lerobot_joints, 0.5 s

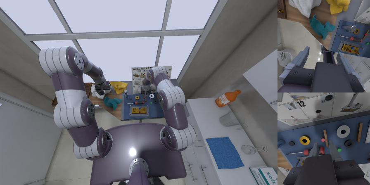R joints -9 61 24 71 1 24 9, 503 -114 84, 1 1 -100, -2 -100 -1, 37. L joints 4 30 6 113 0 31 -5, 430 216 289, 0 0 -100, 0 -100 0, 94. Torso joints 928. Base. Camera 13 -6 920, 53 -5 -84, -9 -100 0
{"right_j1.pos": -9.4, "right_j2.pos": 60.8, "right_j3.pos": 23.7, "right_j4.pos": 70.7, "right_j5.pos": 0.9, "right_j6.pos": 24.2, "right_j7.pos": 9.5, "right_grip.pos": 39, "left_j1.pos": 4.3, "left_j2.pos": 29.6, "left_j3.pos": 6.5, "left_j4.pos": 113.0, "left_j5.pos": 0.3, "left_j6.pos": 31.1, "left_j7.pos": -4.6, "left_grip.pos": 100, "t1.pos": 928.2, "forward.pos": 0.0, "left.pos": 0.0, "turn_left.pos": 0.0}

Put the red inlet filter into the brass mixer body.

{"right_j1.pos": -9.8, "right_j2.pos": 66.3, "right_j3.pos": 23.1, "right_j4.pos": 66.4, "right_j5.pos": 0.6, "right_j6.pos": 23.5, "right_j7.pos": 10.0, "right_grip.pos": 39, "left_j1.pos": 4.3, "left_j2.pos": 29.7, "left_j3.pos": 6.4, "left_j4.pos": 112.8, "left_j5.pos": 0.3, "left_j6.pos": 31.2, "left_j7.pos": -4.5, "left_grip.pos": 100, "t1.pos": 928.2, "forward.pos": 0.0, "left.pos": 0.0, "turn_left.pos": 0.0}
